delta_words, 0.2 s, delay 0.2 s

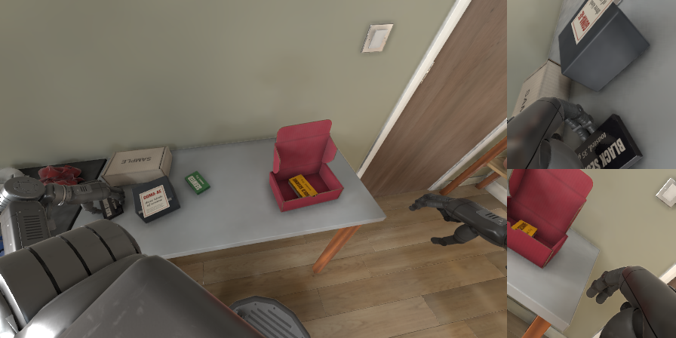R 439 460 225, -15 95 28, -23 -31 92, 70, tips 15 4 124, 24 89 126, 6 89 125, -10 41 67, -21 39 59. L -521 562 354, -13 98 18, -79 1 -62, 55, tips 15 -10 125, 24 -79 126, 6 -80 125, -10 -40 66, -22 -39 59. Base. Head 31 45. Camera 1379, -2 73 68, 100 2 0

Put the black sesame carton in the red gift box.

R right 0 tipaway 0t500500500i500500500m500500500r500500500l500500500 L left 1 down 3 near 2 tipnear 1 close 17t501485499i500502499m500508499r500500497l501500497 B500500500 E500500
